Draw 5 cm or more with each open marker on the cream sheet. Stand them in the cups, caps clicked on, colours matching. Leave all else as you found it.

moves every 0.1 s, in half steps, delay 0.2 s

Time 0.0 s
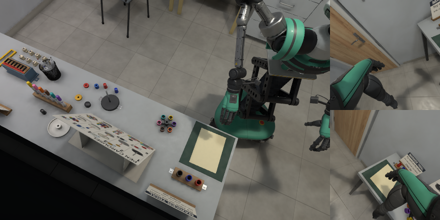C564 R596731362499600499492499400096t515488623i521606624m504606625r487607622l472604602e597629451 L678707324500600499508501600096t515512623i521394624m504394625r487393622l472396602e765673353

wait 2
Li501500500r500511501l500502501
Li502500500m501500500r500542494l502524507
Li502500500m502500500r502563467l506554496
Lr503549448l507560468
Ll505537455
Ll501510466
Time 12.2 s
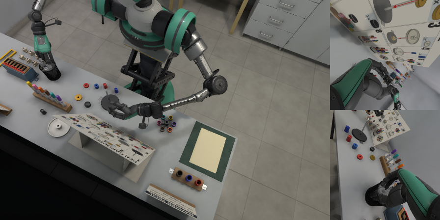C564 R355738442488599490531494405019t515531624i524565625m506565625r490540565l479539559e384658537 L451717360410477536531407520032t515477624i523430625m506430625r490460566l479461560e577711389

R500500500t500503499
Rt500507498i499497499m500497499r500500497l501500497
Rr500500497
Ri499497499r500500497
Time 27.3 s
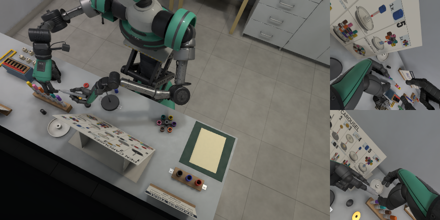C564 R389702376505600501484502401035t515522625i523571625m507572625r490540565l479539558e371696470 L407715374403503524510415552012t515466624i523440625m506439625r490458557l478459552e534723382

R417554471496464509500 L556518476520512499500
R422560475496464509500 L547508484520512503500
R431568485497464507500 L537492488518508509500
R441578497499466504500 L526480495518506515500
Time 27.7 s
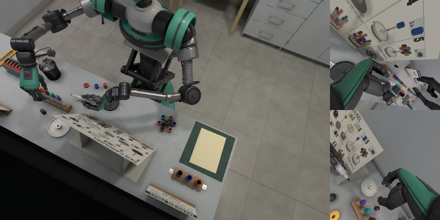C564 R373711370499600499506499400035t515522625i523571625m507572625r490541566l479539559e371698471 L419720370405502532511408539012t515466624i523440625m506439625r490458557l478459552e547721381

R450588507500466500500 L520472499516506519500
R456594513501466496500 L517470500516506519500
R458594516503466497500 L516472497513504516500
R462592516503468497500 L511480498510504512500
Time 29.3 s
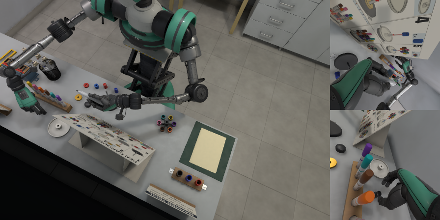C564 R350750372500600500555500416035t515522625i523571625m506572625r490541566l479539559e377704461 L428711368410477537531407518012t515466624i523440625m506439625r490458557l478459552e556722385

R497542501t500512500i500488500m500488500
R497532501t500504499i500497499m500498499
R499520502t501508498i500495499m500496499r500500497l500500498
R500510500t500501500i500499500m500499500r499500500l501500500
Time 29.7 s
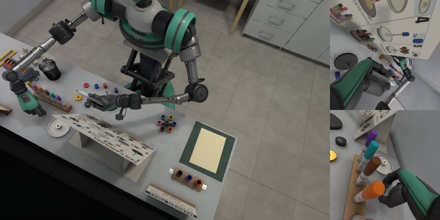C564 R349759372500600501555501416020t515530625i524565626m507565626r490541566l479539559e379705459 L428712368410477537531407518011t515466624i524440625m507439625r490458557l478459552e556722385

Rt500503500i500496500m500497500r499500500
Rt500505499i499496499m500497499r500500498l500500498
Rl500500497
Rt501507498m500497499r500500497
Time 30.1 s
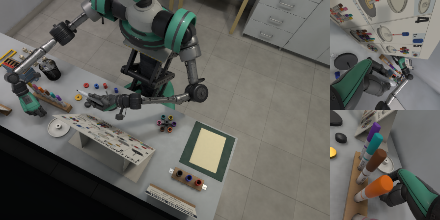C564 R349762372500600501555501416014t515533624i524561626m507562625r490540565l479539559e379706458 L428711368410477537531407518011t515466624i524441625m507439625r490458557l478459552e556722385

Ri500497499r500500497l501501498
Rl501501498
R502496501r500500497l500501498
R502488501
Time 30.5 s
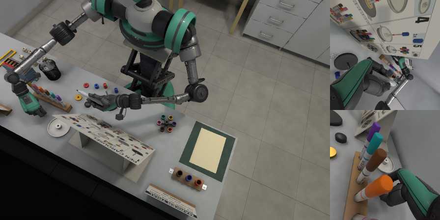C564 R349762372500600501555501416013t515534624i523561625m507562625r490540562l479540556e379706458 L428711368410477537531407518011t515466624i524441625m507439625r490458557l478459552e556722385

R499470502r500501498l500501498e489488511
R497450501
R500434500501502498500 L502498501
R504426500501504496500i499496499r500501499
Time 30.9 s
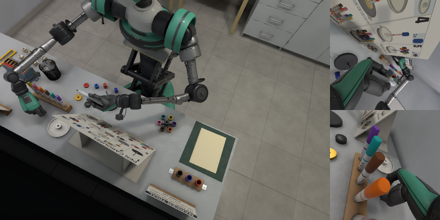C564 R349759373500600501555501416013t515534624i524561625m507562625r490541559l478541553e379705459 L428712368410477537531407518011t515466624i524441625m507439625r490458557l478459552e556722385

R510426497506512489500
R517434496512522481500
R526442493517532472500 Lt501494499i499503499
R533450491521540467500
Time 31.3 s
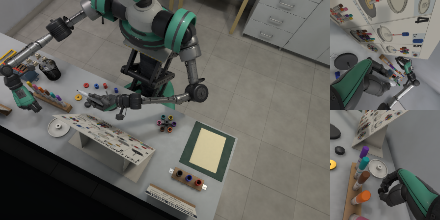C564 R350745373503600502552500414013t515534624i524561625m507562625r490542558l479541552e376701461 L428711368410477537531407518011t515466624i524441625m507439625r490458557l478459552e556722385

R533452491522542465500
R534456494522542464500
R536458496520542463500 Lt500496499i500501499m499502499
R538460502522544464500 Lt500497499r500500501l501501501
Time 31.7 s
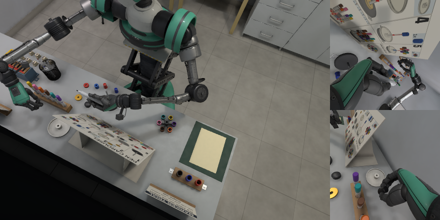C564 R357735371526596511529503404013t515534624i524561625m507562625r490542558l479541552e376699459 L428711368410477537531407518011t515467625i523441625m507440625r490458557l478459552e556722385

R540462509522544464500e489506528 Lr500500502
R542466514522544464500 Ll500501502
R543466516522544464500
R545468517522542464500 Lt500496499
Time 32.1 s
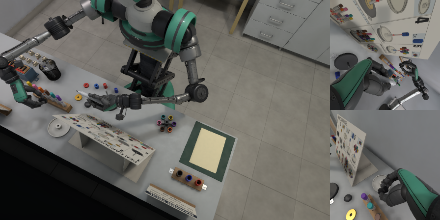C564 R365726371553584513501514401013t515534624i524561625m507562625r490542558l479541552e375699462 L428711368410477537531407518012t515467625i524440625m506440625r490458558l479459553e556722385

R542468518520542463500 Lt500495499i499502500m500503499
R544468519521544461500 Ll501500499
R544468519523544462500
R546468520522542464500 Li500503499
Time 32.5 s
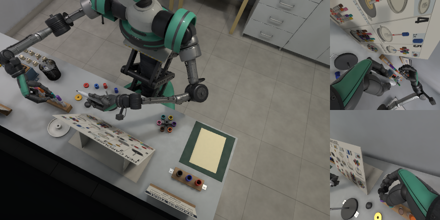C564 R375719374575567504478531408013t515534624i524561625m507562625r490542558l479541552e373702471 L428711368410477537531407518012t515467624i524440625m506440625r490458559l478460555e556722385

R546468520522542464500
R545468521522544464500e492496555
R545468521522542464500e492492555
R546470520520540465500e494490551
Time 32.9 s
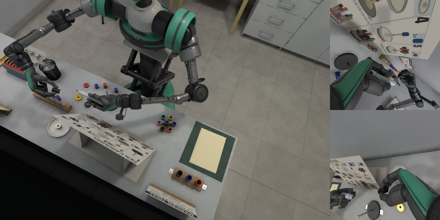C564 R384712377587548490464549421013t515534624i524561625m507562625r490542558l479541552e372704481 L428711368410477537531407518012t515467625i523441625m506440625r490458559l479460554e556722385

R539474517518534468500
R527482512513524477500
R517488506508514486500
hold
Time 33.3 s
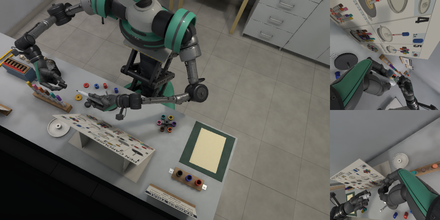C564 R393706380591529470458569441013t515534624i524561625m507562625r490542558l479541552e370702491 L428711368410477537531407518011t515467625i524441625m506440625r490458559l479460554e556722385

hold
hold
B500502501
B499509505
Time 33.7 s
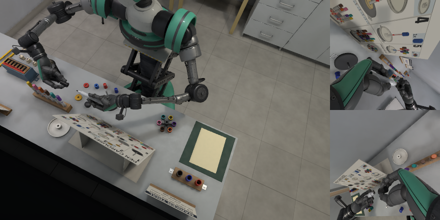C564 R396703381590523463459575448013t515534624i524561625m507562625r490542558l479541552e370702493 L428711368410477537531407518011t515467625i524441625m506440625r490458559l479460554e556722385

B498518511
B497529517
B497538523
B496546528
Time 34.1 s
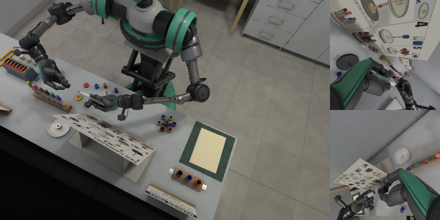C564 R398704380590523463460575448013t515534624i524561625m507562625r490542558l479541552e373702490 L430711367410478536531407518011t515467625i524441625m506440625r490458559l479460554e560722384

B495552532
B494558534
B494561537
B493563538
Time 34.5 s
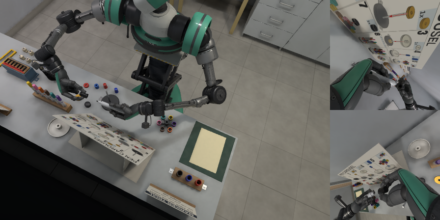C564 R424704365593523471464575445013t515534624i524561625m507562625r490542558l479541552e388702474 L457712355407477529529407520011t515467625i524441625m506440625r490458559l479460554e583722383

B493563539
B493562537
B494559536
B494554533
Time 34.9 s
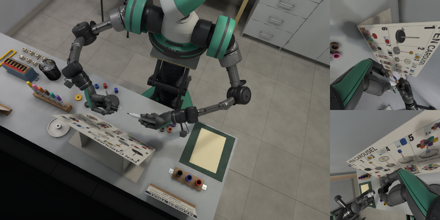C564 R455703351595523480469575442013t515534624i524561625m507562625r490542558l479541552e412702454 L489711344405477520527407523011t515467625i524441625m506440625r490458559l479460554e616722384

B495548529
B496541524
B498532519
B498522514
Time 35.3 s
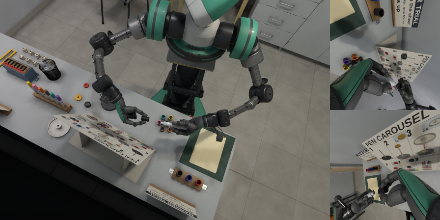C564 R493703338597523490476575439013t515534624i524561625m507562625r490542558l479541552e436702438 L527711335403477510525407526011t515467625i524441625m506440625r490458559l479460554e645722388

B499512508
hold
hold
hold
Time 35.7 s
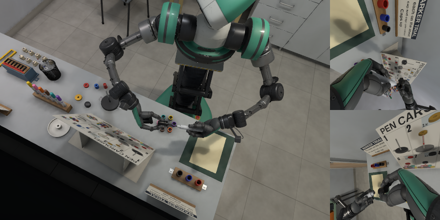C564 R508703334597523494478575438013t515534624i524561625m507562625r490542558l479541552e447702432 L543711332403477506524407527011t515467625i524441625m506440625r490458559l479460554e657722390

hold
hold
L506502500496502494500
L508504501490506486500
